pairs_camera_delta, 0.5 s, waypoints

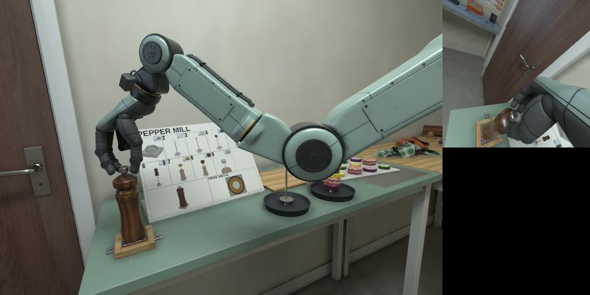R -226 43 500, 6 98 19, -94 0 33, 36, tips 19 29 149, 31 84 151, 8 84 150, -14 49 80. Base. Camera 325, -6 -98 -19

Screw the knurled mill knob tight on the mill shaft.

position x=-1 y=+1 z=+2 rotation rx=-3.3 ry=-44.7 rz=-8.5 grip=+1 thumb thumb_x=+0 thumb_y=+0 thumb_z=+0 index index_x=+0 index_y=+0 index_z=+0 middle middle_x=+0 middle_y=+0 middle_z=+0 ring ring_x=+0 ring_y=+0 ring_z=+0
